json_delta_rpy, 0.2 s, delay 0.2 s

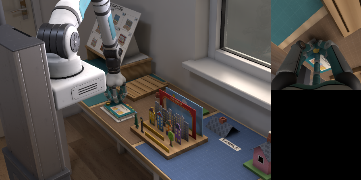R 466 281 35, 0 0 -100, -12 -99 0, 16, tips 0 -16 145, 13 -10 144, 12 11 145, -5 15 145, -13 -7 145. Base. Camera -497 -1113 929, 55 71 -45, 77 -63 -5

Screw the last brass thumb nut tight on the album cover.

{"arm": {"grip": 0.12, "thumb": {"thumb_x": 0.0, "thumb_y": -1.7, "thumb_z": 0.5}, "index": {"index_x": 1.9, "index_y": 0.2, "index_z": 0.6}, "middle": {"middle_x": 1.1, "middle_y": 1.5, "middle_z": 0.5}, "ring": {"ring_x": -1.0, "ring_y": 1.1, "ring_z": 0.3}, "little": {"little_x": -1.6, "little_y": 0.2, "little_z": 0.0}}}
